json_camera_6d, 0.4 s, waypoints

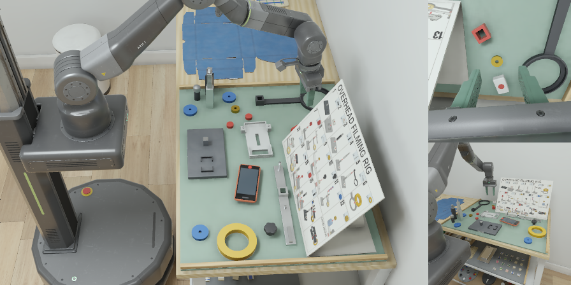R 293 -148 1651, 8 65 76, -22 -73 65, 50. Base. Camera 1285, -1 -66 -75
{"arm": {"position": [0.293, -0.148, 1.651], "rotation": [-0.972, 0.218, -0.082, -0.218, -0.729, 0.649], "gripper": 0.050}, "base": [0.000, 0.000, 0.000]}

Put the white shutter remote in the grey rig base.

{"arm": {"position": [0.402, -0.121, 1.715], "rotation": [-0.884, 0.450, -0.128, -0.430, -0.674, 0.600], "gripper": 0.050}, "base": [0.000, 0.000, 0.000]}
